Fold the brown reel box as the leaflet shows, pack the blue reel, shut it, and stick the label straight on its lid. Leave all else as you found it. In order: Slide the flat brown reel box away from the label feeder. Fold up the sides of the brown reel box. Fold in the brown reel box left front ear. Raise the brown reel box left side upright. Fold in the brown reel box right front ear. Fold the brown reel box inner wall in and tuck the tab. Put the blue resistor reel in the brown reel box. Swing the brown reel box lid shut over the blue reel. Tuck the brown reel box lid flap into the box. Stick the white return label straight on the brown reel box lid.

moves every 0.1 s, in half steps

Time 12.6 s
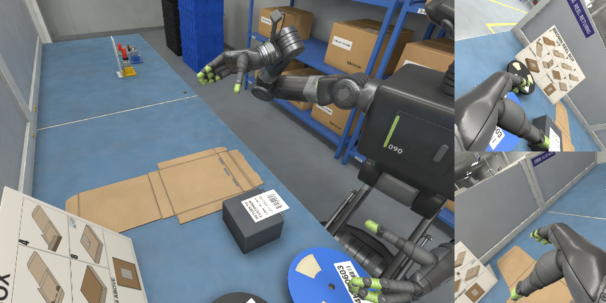C539 R496572410449548429417495556096t515488623i521606624m504606625r487607622l472604602e540607484 L564607310415508552550479584096t515512623i521394624m504394625r487393622l472396602e667660312

R501498498 L502498499
Lm500502500
Li498500500m500519499r500511501l500502501
L501500498i496500500m500544485r500542494l502524507
Li495500500m502555462r502563467l506554496
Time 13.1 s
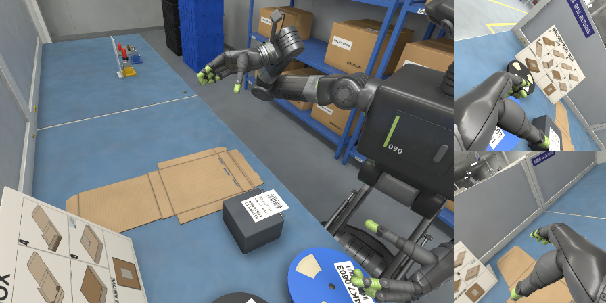C539 R496572410449548429417495556096t515488623i521606624m504606625r487607622l472604602e540607484 L564607310415508552550479584086t515512623i518395624m504428617r487423620l473411608e666660312

Lm502541456r503551448l507561468
Li498500500m502517469r502523457l505538455
Ll501511465
R502498499 Lm500501494l500500486
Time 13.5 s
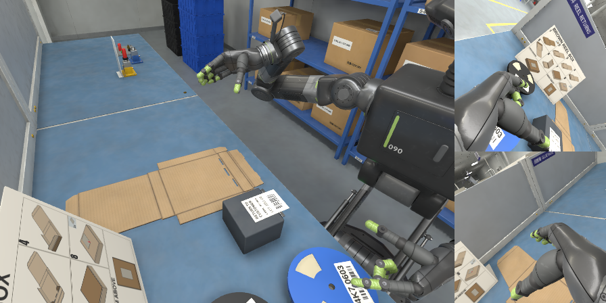C539 R496572410449548429417495556096t515488623i521606624m504606625r487607622l472604602e540607484 L564607310415508552550479584072t515512623i516395624m506456578r490461571l478462564e667660312

Lm500500496r500500498l500498495
Rm500498500 Lr500500498l500499497
Ri498500500m500481499r500489501l500498501 Lr500500498
Ri496500500m500456485r500458494l502476507 Lr500500498l501500499
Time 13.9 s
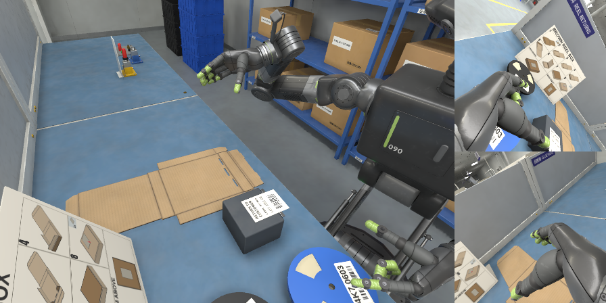C539 R496572410449548429417495556096t515488623i520606624m504594625r487599622l472602603e540607484 L564607310415508552550479584072t515512623i515395624m506456575r490461568l478461560e667660312

Ri495500500m502445462r502437467l506446496 Ll501500499
Rm502459456r503450448l507439468
Ri498500500m502483469r502477457l505462455 Lr500499499
Rl501489465
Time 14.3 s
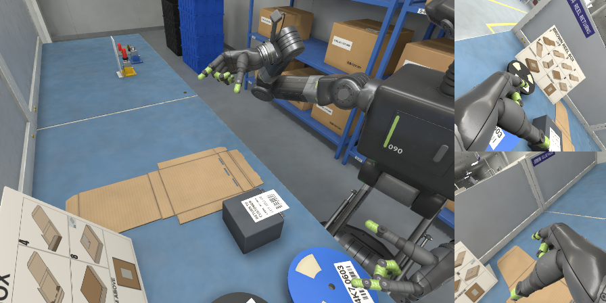C539 R496572410449548429417495556071t515488623i516605624m506544579r490540572l479538570e540607484 L564607310415508552550479584072t515512623i515395624m506456575r490460567l479461560e667660312

Rm500499494l500500486 Lr500499499
Rm500500496r500500498l500502495
Rr500500498l500501497 B499497498
Rr500500498 B495488493
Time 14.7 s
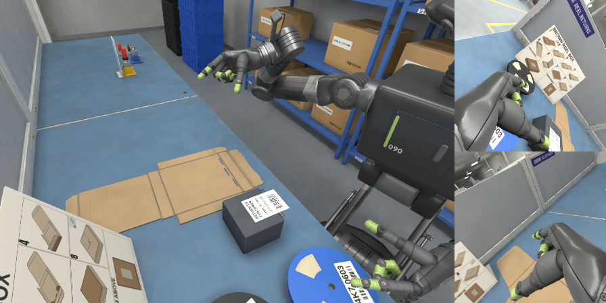C539 R496571410449549429417495556072t515488623i515605624m506544575r490539569l478539561e540607484 L563607310415508552550479584072t515512623i515394624m506456575r490460566l479461560e666660312

Rr500500498l501500499 B490476485
Rl501500499 B485465478
B481455471
Rr500501499 B478448467
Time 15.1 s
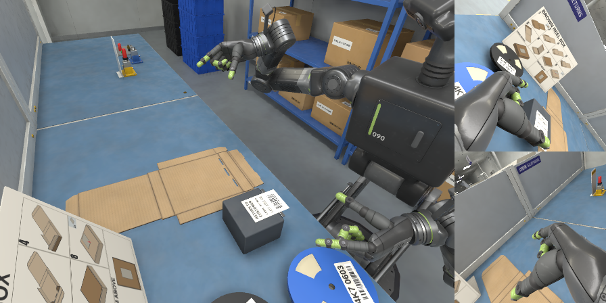C539 R492572437444549433421495562072t515488623i515605624m506544575r490539567l479539560e542607504 L553607332419508558556479581072t515512623i515394624m506456575r490460566l479461560e657660324

B476442463
Rr500501499 B474439461
B473438461
B475442463
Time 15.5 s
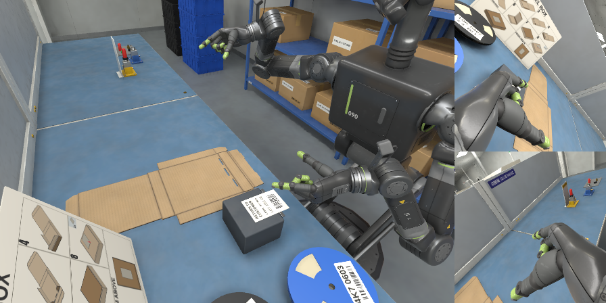C539 R490572480437548439429495570072t515488623i515605624m506544575r490540567l479539560e547607540 L539607369426508566564479574072t515512623i515394624m506456575r490460566l479461560e642660349

B477446465
B480453469
B484462476
B489472483
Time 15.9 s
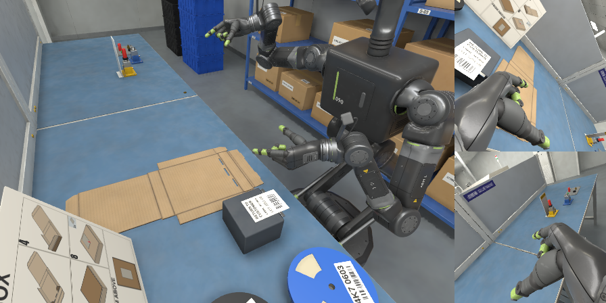C539 R492572512432548444435495575072t515488623i515606624m506544575r490540566l479539560e554606569 L532607397431508572570480569072t515512623i515394624m506456575r490460566l479461560e632660370

B494484490
hold
hold
L499500496
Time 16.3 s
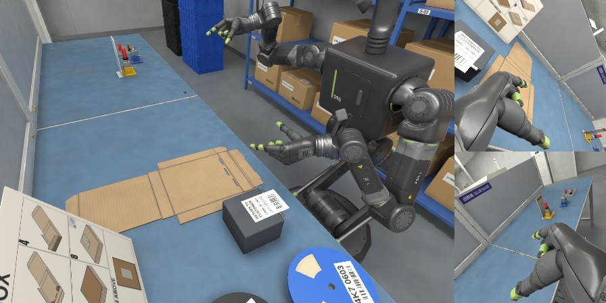C539 R493571515432548445435495576072t515488623i515606624m506544575r490540566l479539560e555606575 L531607400432508573571479568072t515512623i515394624m506456575r490460566l479461560e630660374

hold
hold
hold
hold
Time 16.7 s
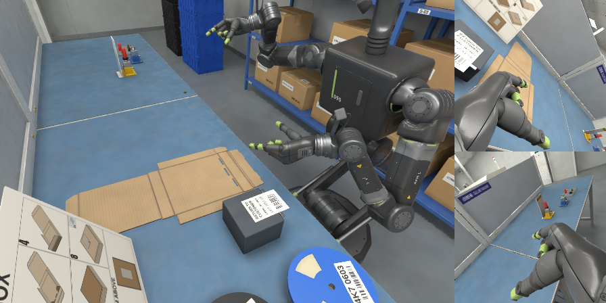C539 R492572516432548445435495576072t515488623i515606624m506544575r490540566l479539560e556607574 L530607401432508573571479568072t515512623i515394624m506456575r490460566l479461560e630660374

hold
hold
hold
R488526476511488503500t500502501i500498501 L468500498487504499500t500498501i500502501
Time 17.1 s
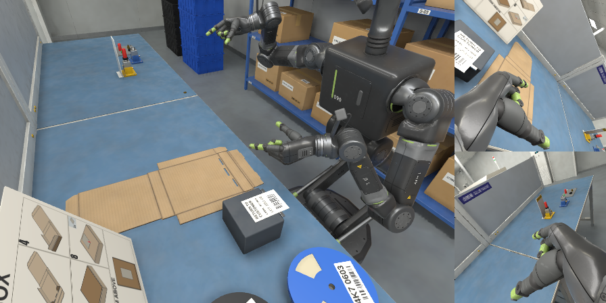C539 R492572515432548445435494576072t515488623i515605624m506544575r490540566l479539560e555607574 L530607401432508573571480568072t515512623i515395624m506456575r490460566l479461560e630660374

R473552453520476505500t500505501i500496501m500500499 L437500498475508498500t500495501i500504501m500500499
R463570439526472505500t500519504i500481504m500500497r500500497l500500498 L420502494468510498500t500481504i500519504m500500497r500500498l500500498
R463568439527472507500t500504501i500498501m500499500r500500499l500499500 L424506493468510498500t500496501i500502501m500501500r500500499l500501500
R468566440527470507500t500502500i500502499m500500501l500500501 L428508492469510500500t500498500i500498499m500500501
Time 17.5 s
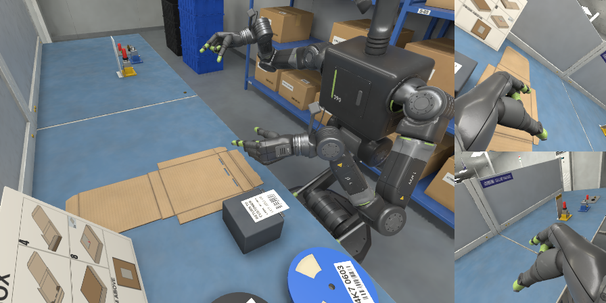C539 R485586503441556442422479559055t515498626i516592627m506543573r490540565l479539559e558613573 L515609400438525574575493565055t515502626i516408627m506457573r490460565l479461559e617654368

R468566440527470507500t500500499i499505498r500500501l500500501e509504504 L430508492468510498500t500500499i499495498r500500501l500500501
R468566440525470508500t500505500i500497500e504488507 L433510491468510498500t500498500
R467566438525470508500t500511502i500492501m500500497r500500498l500500498e493474506 L437512488468508498500t500487502i500510501m500500497r500500498l500499498
R466564434527470507500t500498499i500510498m501500500r500500501l501500500e478464502 L438516485468508498500t500500499i500494498m501500500r500500501l501500500
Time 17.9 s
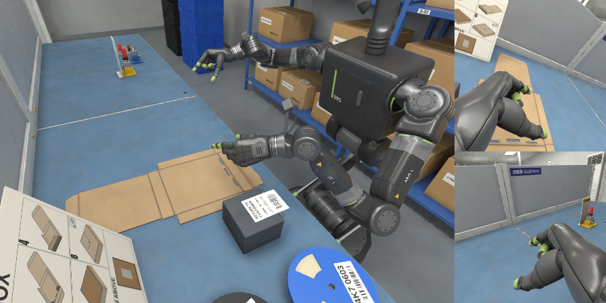C539 R480599493449563442414468540048t515502626i516587628m506544574r490540565l478539559e558611574 L502612398443540572579504561050t515499626i515412628m506456574r490460566l478461559e607647362

R464562433527470507500t500501498i500508497m500500501r500500501e464470489 L440516483468508498500t500499498i500496497m500500501r500500501
R462560427524470506500t500502498i500504497l500500501e455526462 L443520480468506498500t500499498i500495497r500500501l500500501
R460558419524470506500t500508499i500495498e446564438 L444520477467506500500t500492499
R457554408525472508500t500510500i500491499e441568425 L447520473467506500500t500495500i500506499
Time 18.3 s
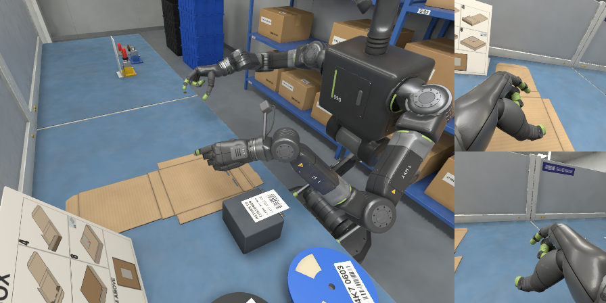C539 R471614476459573445410458511044t515507624i515589625m506544575r490540566l478539560e549613568 L488617394448558562583519553044t515493624i515411626m506456575r490460566l478461559e599639359

R456548404525472508500t500506500i500488500e440552421 L451522470467506498500t500495500
R458538402522474507500t500504500i500489500 L453520465468504498500t500496500
R459532401520476507500t500505500i500495500 L455520462468504498500i500505500
R458528397520478507500t500503500i500495500 L458520457468504498500t500496500i500505500
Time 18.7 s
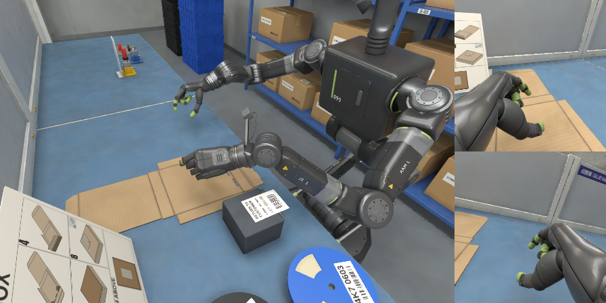C539 R462623457465580451412455488032t515514624i515578625m506544575r490540566l478539560e537623551 L478623386451572549585528544036t515488624i515418625m506456575r490460566l478461559e593632356

R457524398518478506500t500505500i500495500 L462522456468502498500t500494500i500507500
R456518396518480506500 L464522451468502498500t500497500
R458516395516480506500t500504500i500496500 L465520447467502498500t500495500i500505500
R457516393516482506500t500504500i500496500 L466518443466502497500i500505500
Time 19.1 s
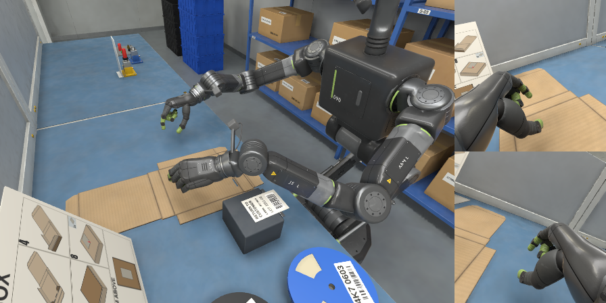C539 R453627438469584456416454472025t515518624i516573625m506544575r490540566l478539560e527624531 L471628376453581534586535536029t515484624i515423625m506456575r490460566l478461559e588625355

R457516393516482504500t499504500i499496500 L470518440466500497500t500494500i500505500
R457514393516482504500t499504500i499496500 L473516437468500498500t500496500i500505500
R456514396516482506500t500504500i500495500 L476516434468500498500t500494500i500505500
R458516395516482506500t500505500i500495500 L477514429468500496500i500505500
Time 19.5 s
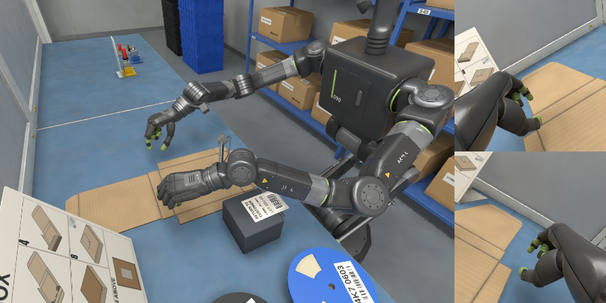C539 R443632415473589463422457454017t515523624i515568625m506544575r490540566l478539560e520619510 L464632361456589513588540526019t515477624i516430625m506456575r490460566l478461559e584619355

R462514402516482506500t500505500i500496500 L481512435468500496500t500496500i500505500
R475506436t500505500 L488506456479498499500t500496500i500505500
R491498475t501506499i501494499m500500499r500500499 L498500484492498500500t500496500
Rt501513497i502485496m500500497r500500497l501500498 Lt500493498i500507498m500500499r500500499
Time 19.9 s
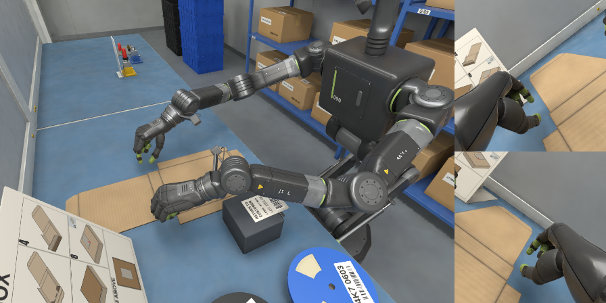C539 R439634404473590466426458447008t515530624i516562625m506544574r490540566l478539560e518613495 L462634353457590501588542521011t515472624i516435625m506456575r490460566l478461559e582615355

Rt500502499i500498499m500500499r500501500l501500500 Lt501484496i502516495m500500497r500500497l501500498
Rt500497501i499505501m500500501r500500501 Lt500498500i500502500m500500499r500499500l501500500
Rl500500501 Lt500495499i500504499m500500499r500500499l500500499
Rt500497501 Lt499508502i498490503m500500502r500500502l500500501
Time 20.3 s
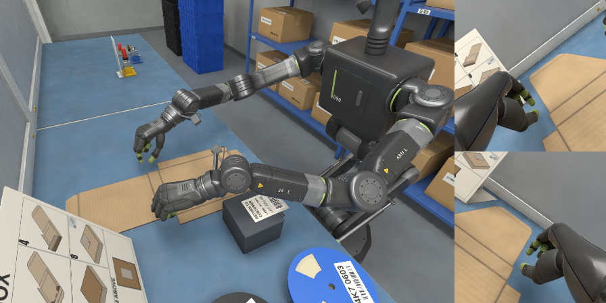C539 R439634404473590466426458447008t515530624i516563625m506544574r490540566l479539560e518613495 L462634353457590501588542522000t516464623i516443624m506456573r490460565l479461559e582615355

hold
R502496501
L504496501
hold
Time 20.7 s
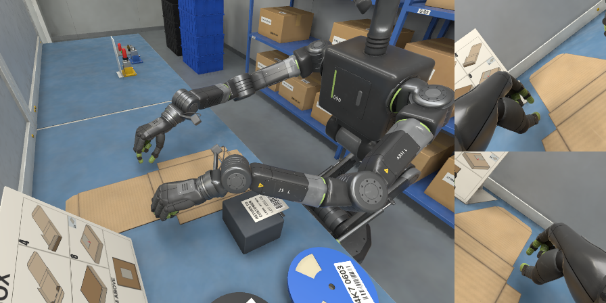C539 R439634404473590466426458447009t515530624i515563625m506544574r490540566l479539560e518613495 L462634353457590501588542522009t515471624i515436626m506456575r490460566l479461559e582615355

hold
L502498501
R502506501 L502508501
R503522503e500504500 L503524503
R503538503 L503538505
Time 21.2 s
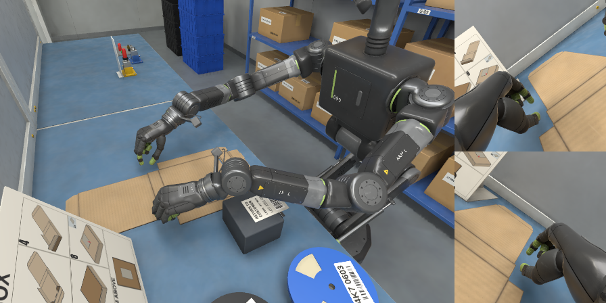C539 R439637404473590466426458447009t515530624i515563625m506544574r490540566l479539560e518614495 L462637353457590501588542522010t515471624i515436626m506456575r490460566l479461559e582616355

R503542505 L503540505
R508532506 L508530506
R515514509 L515514509
R517504508 L517508508
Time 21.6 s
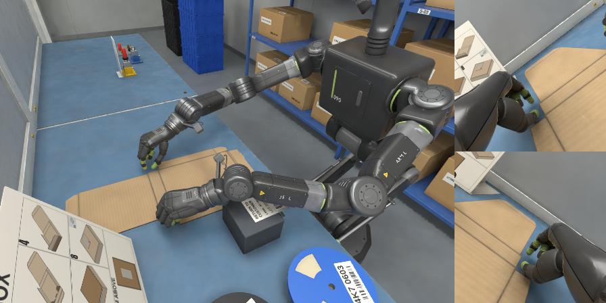C539 R440642405473590466426458447005t516534623i515563625m506544574r490540566l479539560e519617497 L464642354456590501588542522004t515465623i515436626m506456575r490460566l479461559e584620356

Rt499495501 Lt500506502e506502492
Lt500508502
Rt499493501 L502502501t500510503
Rt499492502 Lt500511503
Lt500512503
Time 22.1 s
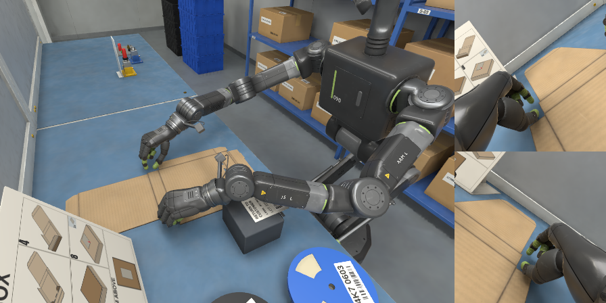C539 R441642405473590466426458447005t516533623i515563625m506544574r490540566l479539560e519618498 L464642355456590501588542522004t515465623i515436626m506456575r490460566l479461559e585620354

Rt499491502 Lt500513503 B494495501
Lt500514502 B483487503
Rt498489502 Lt500515502 B471478505
Rt498487502 Lt501518503 B461471506
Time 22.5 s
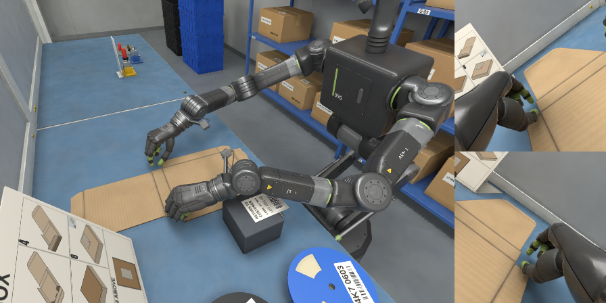C539 R446642412473590466427458446006t516532624i515563625m506544574r490540566l479539560e522618504 L470642361456590501588542523005t515466623i515436626m506456575r490460566l479461559e589620360

Rt498487502 Lt501519503 B454465507
Rt498489502 B450462509
Lt501514502 B451462509
B455465508
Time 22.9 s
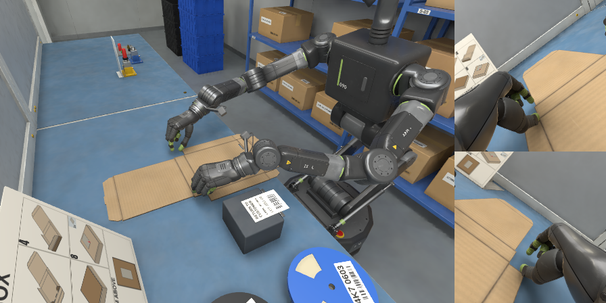C539 R458641429474590465428457445010t515528625i515563625m506544574r490540566l479539560e533618523 L483641378456590500587543524010t513471624i515436626m506456575r490460566l479461559e603620381

Lt503513502 B462471506
Lt503512501 B471478505
Lt503511501 B483487503
Lt503510501
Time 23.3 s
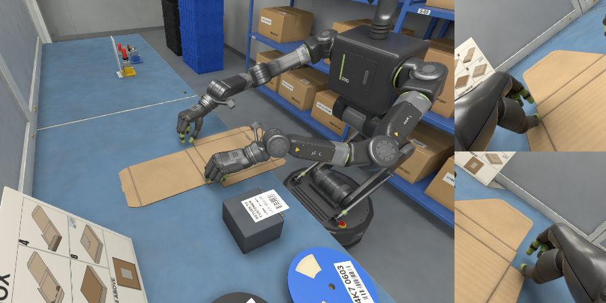C539 R466641441474590464429457444009t515529625i515563625m506544574r490540566l479539560e539618535 L492641391456590499587543525011t514473624i515436626m506456575r490460566l479461559e612620395

hold
Rt498492500 Lt503510501
Lt502508501
Lt501507501
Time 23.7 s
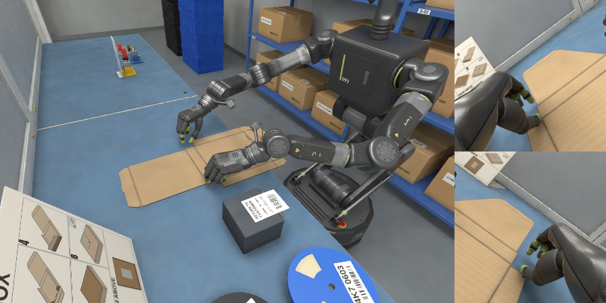C539 R466641440475590465429458444012t514527624i515563625m506544574r490540566l479539560e539618535 L492641390456590499587542526013t517474624i515436626m506456575r490460566l479461559e612619395

Rt500495501 Lt500506501
hold
Rt500496501
Lt500505502
Rt500497501
R502498499t500494501i500504500 L502498499t499506501i500497500
R514478505502496493500t500490501i499507500 L519480495505502495500t499511500i500494500
R529456509504492484500t500492501i499503500 L541458489512506489500t499506501i500499500
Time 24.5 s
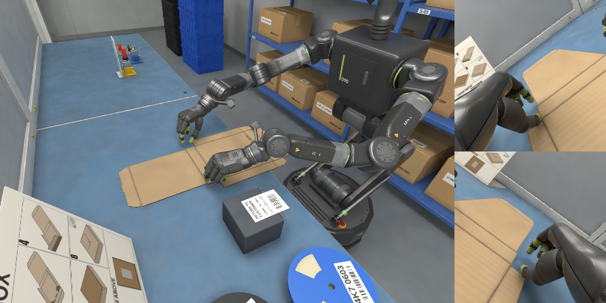C539 R466641440475590465429458443012t514527624i516565625m506544574r490540566l479539560e539617536 L492641390457590500587541526013t516474625i515435626m506456575r490460566l479461559e612619394

R546446525505486478500t501490500i500506500 L565450495516510483500t499509500i500496500
R556456541505484474500t501501499i500502500 L575458509518516481500t500498499i500499500
R558480549507478473500t500498499i500507500 L574480522520522480500t500501499i500493500
R561496542505474474500t500503499i500503500 L568496530518526481500t500495499i500499500
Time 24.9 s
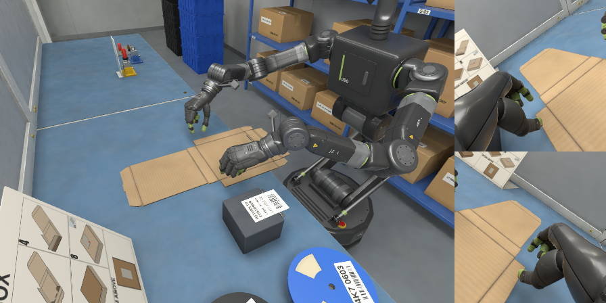C539 R476633446493594467429472435024t515519625i515571625m506544574r490540566l479539560e537613544 L505633391469594513593528522022t515481625i515431626m506456575r490460566l479461559e619616386

R564510537502470477500t500496500i500507500 L567510534516530483500t500502500i500494500
R566514532501468479500t500499500i500502500 L565514537517532487500t500499500i500499500
R568516532501466481500t500493500i500507500 L564516537516534490500t500506500i500493500
R568516532499468482500t500498500i500501500 L564516539516534490500t500501500i499500500
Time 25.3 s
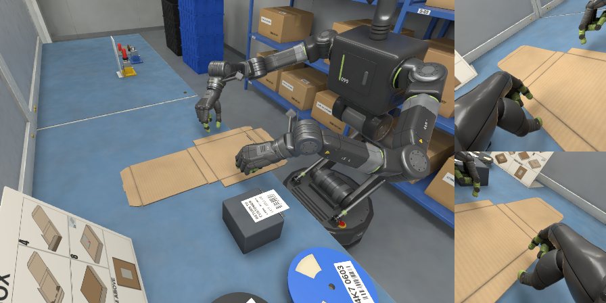C539 R489635453514594470441484421028t515517624i515577625m506544574r490540566l479539560e538615551 L519635398483594529599517505024t515480625i515426626m506456574r490460566l479461559e626618383

R568516532499468482500t500494500i500506500 L564516539516532490500t500505500i500495500
R566518530501468481500t500490500i500510500e506510521 L562516538516532490500t500509500i500491500
R547510521500476485500t500487500i500513500 L544510528513522493500t500515500i500485500
Lt500514500i500487500
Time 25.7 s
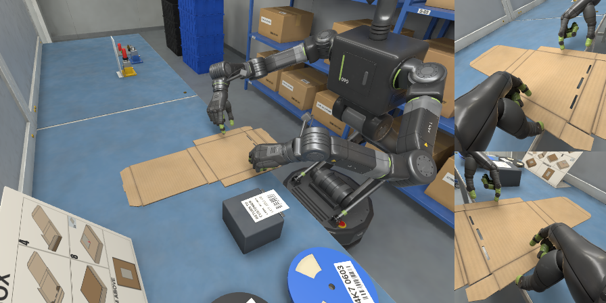C539 R504639460532591476459490409045t515506624i515589625m506544574r490540566l479539560e539618556 L532639406497591541598510483040t515491625i515415626m506456574r490460566l479461559e631621382

L505500503501502498500
hold
hold
R507514504487496505500 L507512502504504514500e520514499
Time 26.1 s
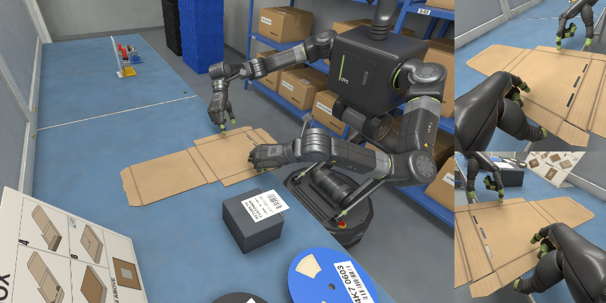C539 R504639460534591476460491409052t515501624i515592625m506544574r490540566l479539560e539618556 L533639407499591542598509482053t515500625i515408626m506456574r490460566l479461559e631621382

R512528507472494512500 L513526503506510530500
R516536512466492513500 L517536502507510535500
R513532511466494513500 L515532502507508535500
R512528505472506512500 L509528504506496530500
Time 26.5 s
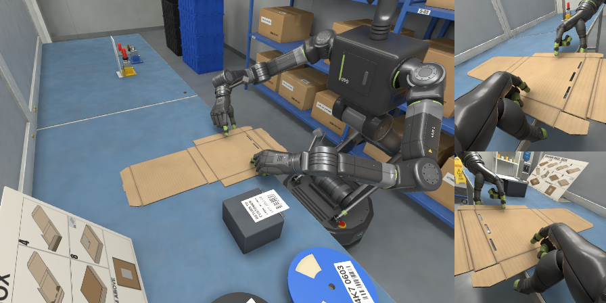C539 R507645461528587459466469411052t515501624i515593625m506544574r490540566l479539560e545627563 L535645407482587546592531477053t515500625i515408626m506456574r490460566l479461559e640629383

R510522497480520509500 L502520508504482522500
R506510492491530504500 L498510509501470510500
R506502490498534501500 L496502509501464502500
R503498489505534497500 L492498510500466494500
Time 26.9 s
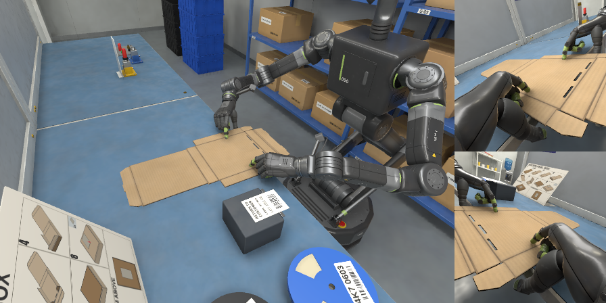C539 R507648460517584448455460420052t515501624i515593625m506544574r490540566l479539560e550632569 L534648408467584544591540491053t515500625i515408626m506456574r490460566l479461559e648634384

R499496488512530491500 L489496507500472485500i499499499
R494492491521516484500 L488492501501484473500
R494488491527504478500 L489490499502494467500t502495501i500505501m500500499r500500499
R496486491531502477500t504502501i499499500 L490488501502498460500t504485501i500515501m500500497r500500497l500500498
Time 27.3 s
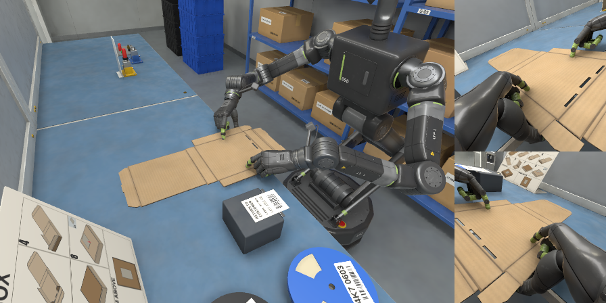C539 R506646458517588456439474425055t511499624i516595625m506544574r490540566l479539560e547629565 L532646409473588539596526506055t511501624i516405625m506456574r490460566l479461559e643632384

R499488488533502477500t506502501 L491490504499498459500t505481501i500519501l501500497
R504486484536502480500t508504501i498498500 L491488513495498458500t506480500i500521500m500500497r500500497
R509488479541502483500t511506502 L489490520491498457500t508485501i499517501m500500497r500500497l501499498
R515488469543504489500t515507502 L487492530485496458500t510491501i499513500m500500497r500500497l501500498
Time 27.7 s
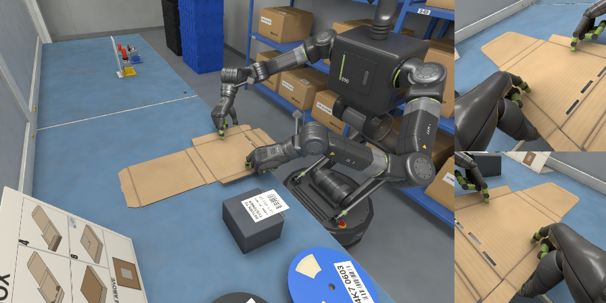C539 R506643457527593476437498423057t506496623i515593625m506544574r490540566l479539560e541621555 L530643409495593536600502507045t505494624i517412626m506456570r490460562l479460556e631623384

R521492461540506494500t517508502i498499500 L484496540482496461500t510496501i499505500m500500497r500500497l500500498
R529500453530506503500t518510502i499500501 L480502549481494476500t510498501i500501500m500500497r500500497l500500498
R534506448513508511500t519511502i500500501 L479508555484494496500t511499501i500497500m500500497r500499498
R532514458495506520500t517511502i501501501 L486516549488494516500t511499502i500493500m500500499l500499499
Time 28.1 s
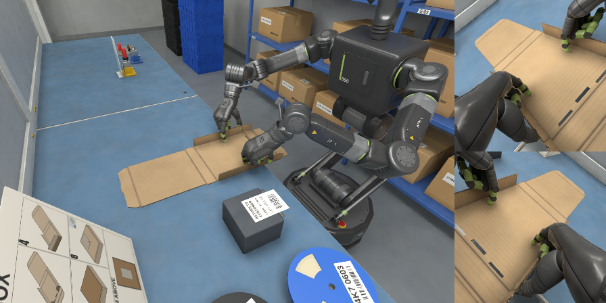C539 R508642451523597492433510427056t510496623i512591626m506544574r490540566l479539560e538616544 L527641415507597524599490513045t504497623i515418626m506456566r490460559l479460554e620618387

R529518470484504519500t518512501i503502500 L494518541492496523500t511499502i500493500m500500501r500499501l500500501
R519512485495500503500t509511502i502497500e503508503 L498512525500502506500t515497503i500494500m500500503r500499502l500500502
R509510494509496487500t508521502i502486500m500500497r500500498l500500498 L501510512506506482500m500500503r500500503
R497508505517492479500t509531501i502475500r500500497 L503508497509510471500m500500503l500500502
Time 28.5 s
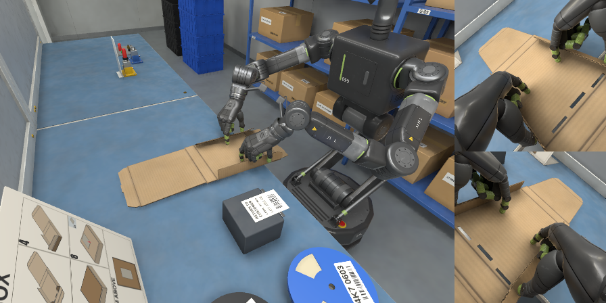C539 R510642448520598491434507425054t506497623i515588626m506544574r490540566l479539559e537616543 L526642417503598520599494512052t497500622i515411626m506456569r490459561l478460555e619619388

R492502519515490479500i502478499m500500497r500500497l501500497 L513504486509512473500t518497503i501498500m500500503r500501502l501501502
R490504532506484484500t507518501i500491500m500500497r500500497 L521506476510516483500r499500502
R489506536496478491500t505504500i499507500m500500497r500500497l501501497 L525510471510522491500t511495501i498504500
R492506531493472496500m500499504r500500502l500500502 L526512473508526498500t508491501i498511501m500500498r500499499l500499499
